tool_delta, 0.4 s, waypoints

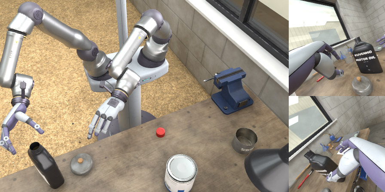R -425 836 525, 67 31 -68, -71 0 -70, 96, tips 16 -5 137, 28 107 138, 5 108 138, -17 108 134. L -176 819 539, -40 71 -58, 13 67 73, 18, tips 17 -23 137, 25 -79 138, 6 -37 99, -11 -30 88. Camera 1881, 0 75 66, 100 0 0

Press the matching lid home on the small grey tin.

R500500500500500500501t500500500i500500500m500500500r500500500 L522498539490487541501t500500500i500500500m500500500r500500500
